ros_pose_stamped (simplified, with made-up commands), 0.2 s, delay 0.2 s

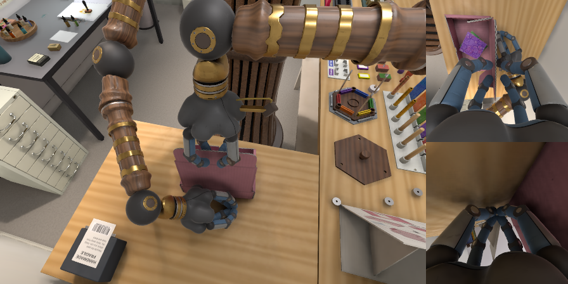R 682 78 30, -34 69 -64, -58 39 72, 4, tips 0 -12 178, 12 -1 177, 0 11 178, -12 0 178. L 631 22 273, 19 3 -98, 57 81 13, 33, tips 0 26 179, 27 0 179, 0 -27 179, -25 0 179. Base. Camera 863 107 728, -50 -18 -85, -26 96 -5
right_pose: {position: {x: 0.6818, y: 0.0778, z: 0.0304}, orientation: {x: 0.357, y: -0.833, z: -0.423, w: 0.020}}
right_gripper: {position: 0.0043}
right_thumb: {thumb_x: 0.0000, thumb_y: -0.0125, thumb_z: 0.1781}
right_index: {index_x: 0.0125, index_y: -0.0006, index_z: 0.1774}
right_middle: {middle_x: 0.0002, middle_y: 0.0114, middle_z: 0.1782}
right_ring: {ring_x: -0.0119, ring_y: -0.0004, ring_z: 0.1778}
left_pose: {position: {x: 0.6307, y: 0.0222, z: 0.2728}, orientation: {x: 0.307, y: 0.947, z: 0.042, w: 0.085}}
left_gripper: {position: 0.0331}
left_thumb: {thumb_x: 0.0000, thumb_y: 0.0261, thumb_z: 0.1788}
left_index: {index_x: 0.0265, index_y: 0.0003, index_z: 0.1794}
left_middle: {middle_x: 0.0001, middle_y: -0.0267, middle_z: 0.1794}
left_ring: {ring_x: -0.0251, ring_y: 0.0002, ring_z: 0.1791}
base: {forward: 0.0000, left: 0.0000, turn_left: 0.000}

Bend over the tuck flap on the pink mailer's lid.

right_pose: {position: {x: 0.6827, y: 0.0738, z: 0.0294}, orientation: {x: 0.345, y: -0.838, z: -0.422, w: 0.019}}
right_gripper: {position: 0.0000}
right_thumb: {thumb_x: 0.0000, thumb_y: -0.0102, thumb_z: 0.1770}
right_index: {index_x: 0.0106, index_y: 0.0005, index_z: 0.1762}
right_middle: {middle_x: 0.0002, middle_y: 0.0082, middle_z: 0.1766}
right_ring: {ring_x: -0.0093, ring_y: -0.0003, ring_z: 0.1764}
left_pose: {position: {x: 0.6257, y: 0.0208, z: 0.2695}, orientation: {x: 0.317, y: 0.940, z: 0.054, w: 0.111}}
left_gripper: {position: 0.0071}
left_thumb: {thumb_x: 0.0000, thumb_y: 0.0163, thumb_z: 0.1786}
left_index: {index_x: 0.0163, index_y: 0.0003, index_z: 0.1790}
left_middle: {middle_x: 0.0001, middle_y: -0.0162, middle_z: 0.1790}
left_ring: {ring_x: -0.0161, ring_y: 0.0002, ring_z: 0.1787}
base: {forward: -0.0001, left: 0.0000, turn_left: 0.000}
